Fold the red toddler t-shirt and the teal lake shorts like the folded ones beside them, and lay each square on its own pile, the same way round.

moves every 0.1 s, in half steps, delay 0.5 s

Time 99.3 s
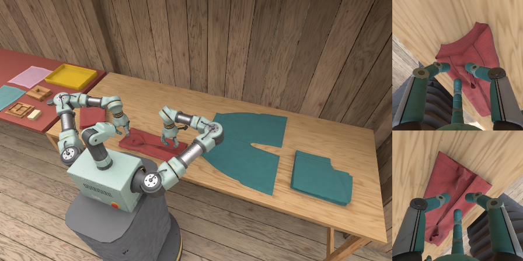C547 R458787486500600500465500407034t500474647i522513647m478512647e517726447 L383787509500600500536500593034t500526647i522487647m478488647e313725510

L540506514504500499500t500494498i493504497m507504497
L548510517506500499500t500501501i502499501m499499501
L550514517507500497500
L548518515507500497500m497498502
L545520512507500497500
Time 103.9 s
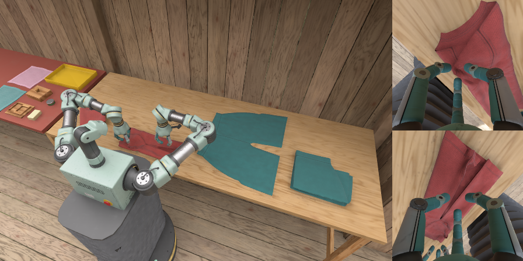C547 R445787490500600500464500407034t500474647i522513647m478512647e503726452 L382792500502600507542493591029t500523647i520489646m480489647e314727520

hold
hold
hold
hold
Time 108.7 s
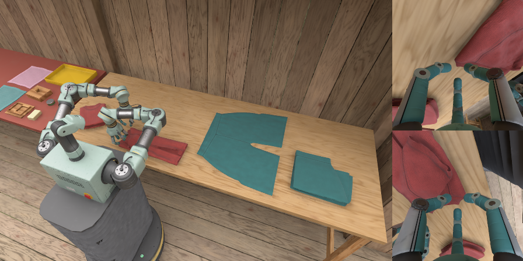C547 R375794500503600508402505479029t500477647i520511647m480511647e442738488 L382794536497600492570496429029t500523647i520489646m480489647e316722529

R498502498
L500500498
hold
hold
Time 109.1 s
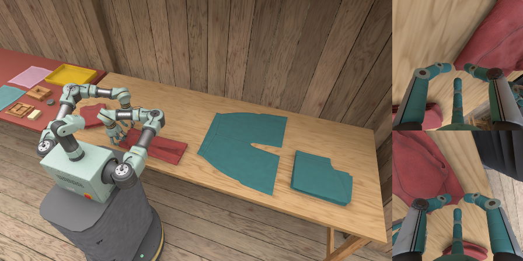C547 R373796500503600508402504483029t500477647i520511647m480511647e440740488 L384797535496600492565496424029t500523647i520489646m480489647e318724529

hold
R502506498 L501504496
R502512498 L501512496
R503518496500502502500 L503518496
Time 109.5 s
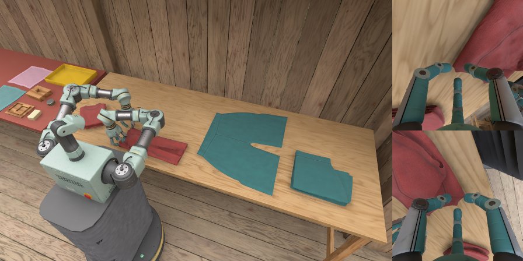C547 R372798500503600508401504484029t500477647i520511647m480511647e440741488 L384798535497600492563496422029t500523647i520489646m480489647e318724529

R503520496 L503520496502500500500
R503522496 L503520496
R502522498498500500500 L501520494
R502520498 L503518496
R502518498 L503516496502498500500
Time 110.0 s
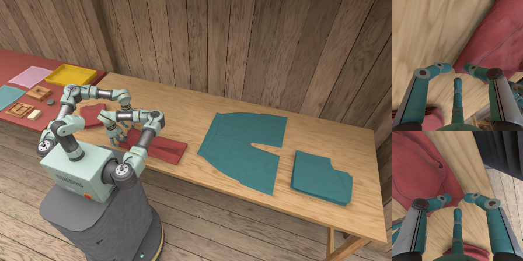C547 R373799500503600508401504484029t500477647i520511647m480511647e440742488 L384799535497600492563496422029t500523647i520489646m480489647e318725529

L501510496
hold
R501498496
Ri498500500m501499500 L500498498t500499500m501500500
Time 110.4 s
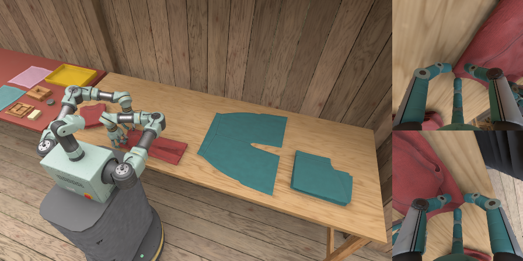C547 R373804500502600507401504484029t500477647i520511647m480511647e441745488 L385804535497600493563496422029t500523647i520489646m480489647e319728529

Rt500504499i494497498m506497498 Lt500495498i495503498m506503497
Rt500508497i489494495m510494495 Lt500491497i490505496m511506495
Rt500509496i488493494m512494494 Lt500490496i487507494m513508494
R500498498t500508497i490494495m510494495 Lt500491496i488507494m512507494
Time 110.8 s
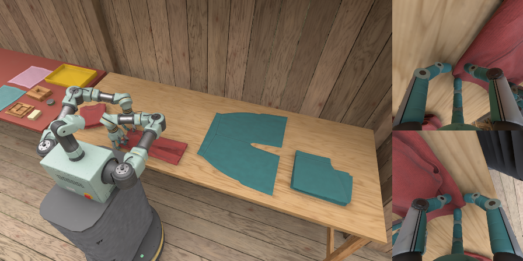C547 R373806500502600507401503484029t500478647i520511647m480511647e441747488 L385806534497600493564497423029t500523647i520489646m480489647e319729530

Rt500507497i492495496m508495496 Lt500490496i488507494m512507494
Rt500508497i492495496m508495496 Lt500492497i490506495m510505495
Rt500510495i488494493m512494493
Rt500512494i485492491m515492491 Lt500493497i487505493m512505494
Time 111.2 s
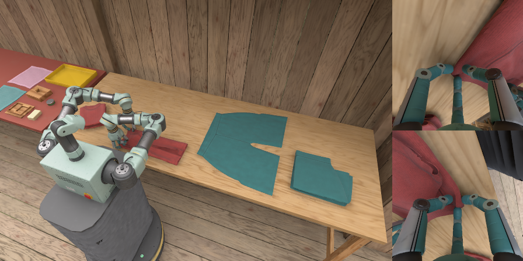C547 R373806500502600507401504484016t500482645i513508644m487508644e441747488 L385806535497600493564497423016t500517645i514492644m487492644e319729530

Rt500515492i482490487m518491488
Rt500517490i479489484m521489485 Lt500492496i485506491m515506491
Rt500520488i477487481m523488482 Lt500489494i482508488m518508488
Ri476487481m524487481 Lt500486492i479509485m521510484
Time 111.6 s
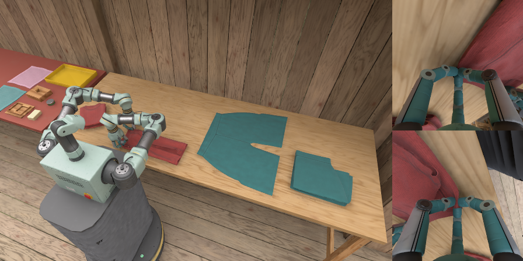C547 R373806500502600507401504484003t500488643i508504642m492504641e441747488 L385806535497600493564497423000t500507641i508498642m493498641e319729530

Lt500484490i476511482m524512481
Rt500520488 Lt500483489i475512481m525512480
Rt500520487 Li475512480
Ri475486480 Lm524513479
hold
hold
Rt500521487
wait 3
Rm525486480
hold
hold
Ri475486479 L501492496502502498500t500485490i479512483m522512482
L503486494505502497500t500496498i491505494m510505494
L503482494t500509503i506496502m494496502
L503484492505500497500t500513505i511493505m489493505
L503486492504500499500t500517504i515490504m485490504
L503490490506500499500
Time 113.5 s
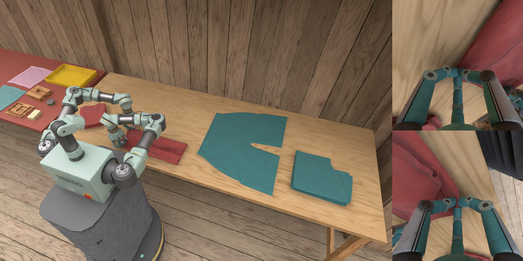C547 R373806500502600507401504484002t500489644i507504642m493504642e441747488 L385806535497600493564497423000t500506642i505497642m495497642e319729530

L503494492
L503498494
L503504496
L503508496
